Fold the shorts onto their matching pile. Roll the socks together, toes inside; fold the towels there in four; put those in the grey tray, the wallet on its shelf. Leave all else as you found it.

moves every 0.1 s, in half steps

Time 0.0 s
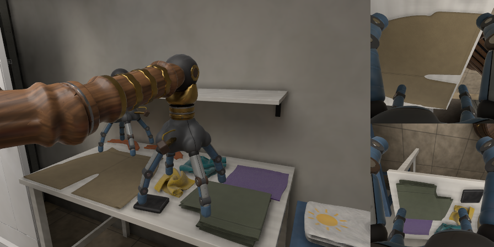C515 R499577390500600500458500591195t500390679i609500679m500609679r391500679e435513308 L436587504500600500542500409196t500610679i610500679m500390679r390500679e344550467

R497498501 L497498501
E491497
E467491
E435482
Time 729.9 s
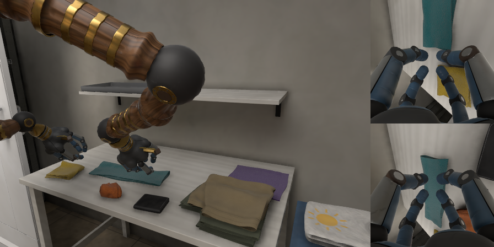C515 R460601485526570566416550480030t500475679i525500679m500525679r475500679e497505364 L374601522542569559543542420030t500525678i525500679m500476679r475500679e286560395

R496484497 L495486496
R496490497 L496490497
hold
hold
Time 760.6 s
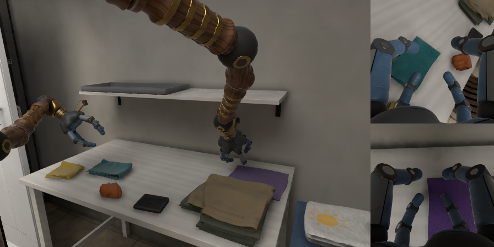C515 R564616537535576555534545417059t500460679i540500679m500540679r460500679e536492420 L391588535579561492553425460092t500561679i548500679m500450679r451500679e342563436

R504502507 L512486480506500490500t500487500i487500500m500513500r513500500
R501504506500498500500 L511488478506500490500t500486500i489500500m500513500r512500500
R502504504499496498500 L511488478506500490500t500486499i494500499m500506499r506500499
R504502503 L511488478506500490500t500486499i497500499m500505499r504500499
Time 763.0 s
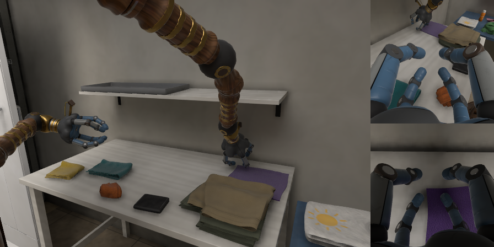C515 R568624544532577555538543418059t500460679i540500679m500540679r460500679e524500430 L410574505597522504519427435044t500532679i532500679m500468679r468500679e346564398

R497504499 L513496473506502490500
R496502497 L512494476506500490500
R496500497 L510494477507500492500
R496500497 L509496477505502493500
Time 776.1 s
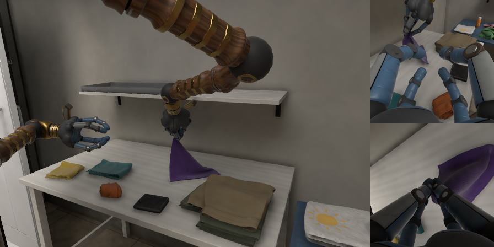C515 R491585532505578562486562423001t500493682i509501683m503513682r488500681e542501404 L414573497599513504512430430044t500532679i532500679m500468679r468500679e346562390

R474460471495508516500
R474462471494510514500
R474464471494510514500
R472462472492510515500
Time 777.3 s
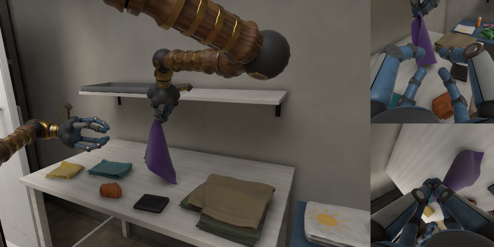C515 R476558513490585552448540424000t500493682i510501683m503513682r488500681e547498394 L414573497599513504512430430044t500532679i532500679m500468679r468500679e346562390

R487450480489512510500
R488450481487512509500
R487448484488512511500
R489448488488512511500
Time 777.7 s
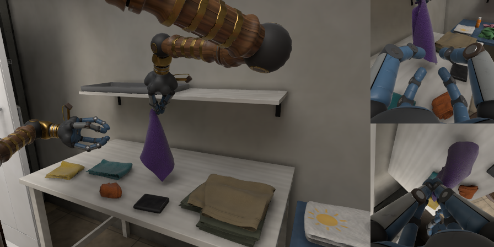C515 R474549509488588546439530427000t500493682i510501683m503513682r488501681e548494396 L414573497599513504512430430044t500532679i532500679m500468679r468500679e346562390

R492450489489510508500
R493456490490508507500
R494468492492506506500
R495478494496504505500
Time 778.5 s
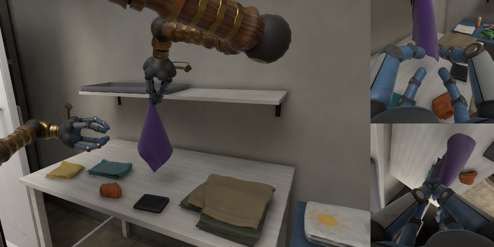C515 R472537506484591539430518431000t500493682i510501683m503513682r488501681e549489399 L414573497599513504512430430044t500532679i532500679m500468679r468500679e346562390

hold
hold
hold
hold
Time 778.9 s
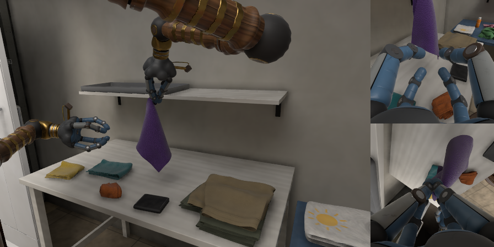C515 R472537506484591539430518431000t500493682i510501683m503513682r488501681e549489399 L414573497599513504512430430044t500532679i532500679m500468679r468500679e346562390

hold
hold
hold
hold
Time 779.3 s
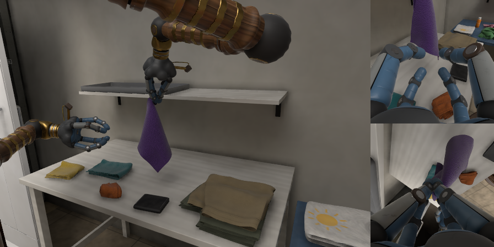C515 R472537506484591539430518431000t500493682i510501683m503513682r488501681e549489399 L414573497599513504512430430044t500532679i532500679m500468679r468500679e346562390

hold
hold
hold
hold
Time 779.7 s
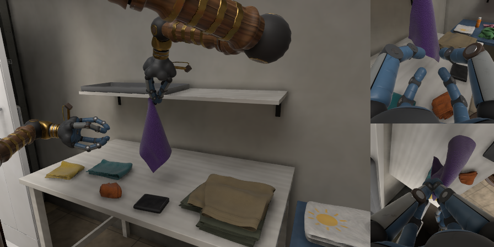C515 R472537506484591539430518431000t500493682i510501683m503513682r488501681e549489399 L414573497599513504512430430044t500532679i532500679m500468679r468500679e346562390

hold
hold
hold
hold
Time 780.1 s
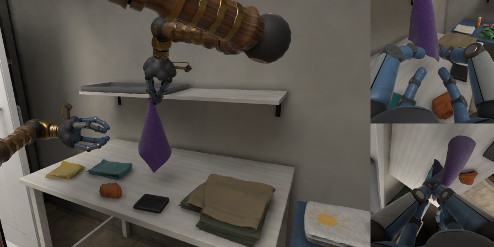C515 R472537506484591539430518431000t500493682i510501683m503513682r488501681e549489399 L414573497599513504512430430044t500532679i532500679m500468679r468500679e346562390

hold
hold
hold
hold
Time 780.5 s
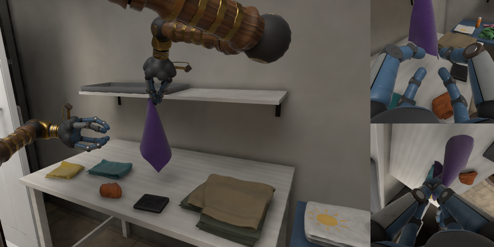C515 R472537506484591539430518431000t500493682i510501683m503513682r488501681e549489399 L414573497599513504512430430044t500532679i532500679m500468679r468500679e346562390

hold
hold
hold
hold
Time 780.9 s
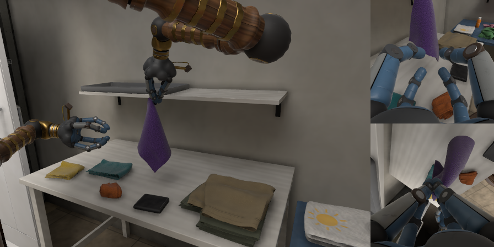C515 R472537506484591539430518431000t500493682i510501683m503513682r488501681e549489399 L414573497599513504512430430044t500532679i532500679m500468679r468500679e346562390

hold
hold
hold
hold
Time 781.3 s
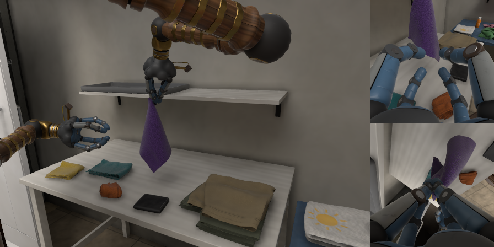C515 R472537506484591539430518431000t500493682i510501683m503513682r488501681e549489399 L414573497599513504512430430044t500532679i532500679m500468679r468500679e346562390

hold
hold
hold
hold
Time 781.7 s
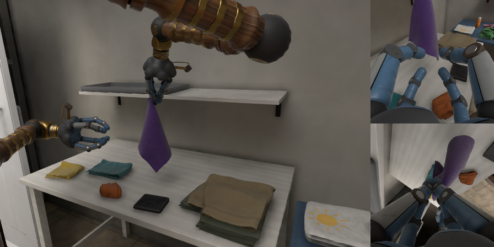C515 R472537506484591539430518431000t500493682i510501683m503513682r488501681e549489399 L414573497599513504512430430044t500532679i532500679m500468679r468500679e346562390

hold
hold
hold
hold
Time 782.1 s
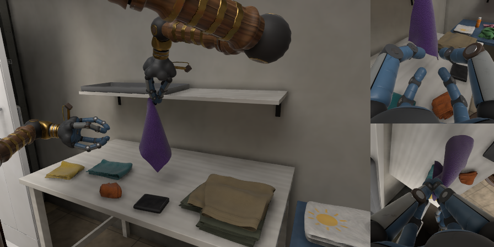C515 R472537506484591539430518431000t500493682i510501683m503513682r488501681e549489399 L414573497599513504512430430044t500532679i532500679m500468679r468500679e346562390

hold
hold
hold
hold
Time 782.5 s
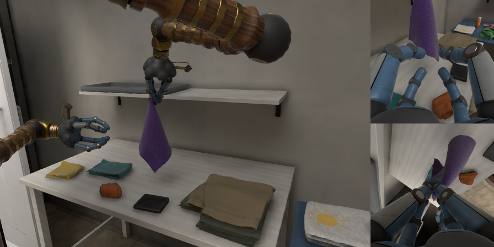C515 R472537506484591539430518431000t500493682i510501683m503513682r488501681e549489399 L414573497599513504512430430044t500532679i532500679m500468679r468500679e346562390

hold
hold
hold
hold
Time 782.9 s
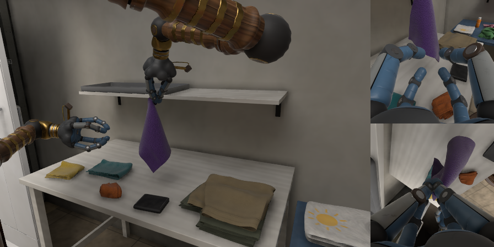C515 R472537506484591539430518431000t500493682i510501683m503513682r488501681e549489399 L414573497599513504512430430044t500532679i532500679m500468679r468500679e346562390

hold
hold
hold
hold
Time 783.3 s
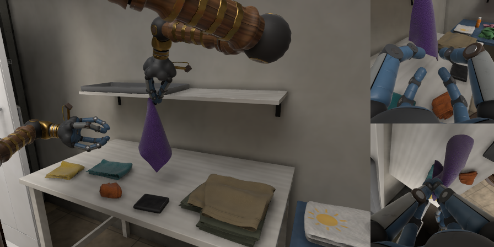C515 R472537506484591539430518431000t500493682i510501683m503513682r488501681e549489399 L414573497599513504512430430044t500532679i532500679m500468679r468500679e346562390

hold
hold
hold
hold
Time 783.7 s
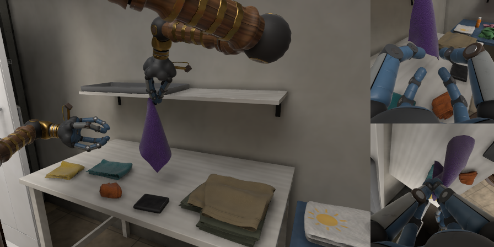C515 R472537506484591539430518431000t500493682i510501683m503513682r488501681e549489399 L414573497599513504512430430044t500532679i532500679m500468679r468500679e346562390

hold
hold
hold
hold
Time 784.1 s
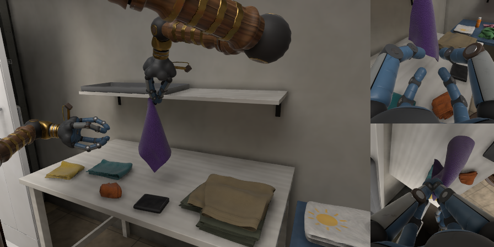C515 R472537506484591539430518431000t500493682i510501683m503513682r488501681e549489399 L414573497599513504512430430044t500532679i532500679m500468679r468500679e346562390

hold
hold
hold
hold
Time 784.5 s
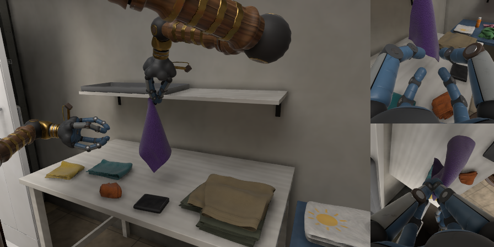C515 R472537506484591539430518431000t500493682i510501683m503513682r488501681e549489399 L414573497599513504512430430044t500532679i532500679m500468679r468500679e346562390

hold
hold
hold
hold
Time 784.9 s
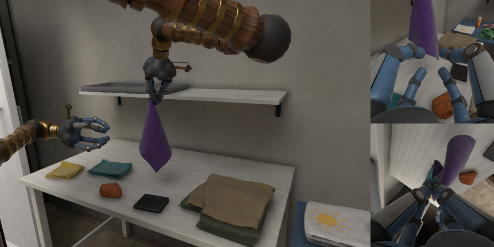C515 R472537506484591539430518431000t500493682i510501683m503513682r488501681e549489399 L414573497599513504512430430044t500532679i532500679m500468679r468500679e346562390

hold
hold
hold
hold
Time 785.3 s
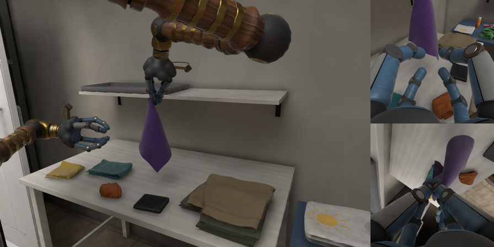C515 R472537506484591539430518431000t500493682i510501683m503513682r488501681e549489399 L414573497599513504512430430044t500532679i532500679m500468679r468500679e346562390

hold
hold
hold
hold
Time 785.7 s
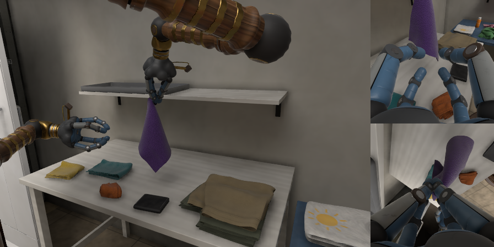C515 R472537506484591539430518431000t500493682i510501683m503513682r488501681e549489399 L414573497599513504512430430044t500532679i532500679m500468679r468500679e346562390

hold
hold
hold
hold
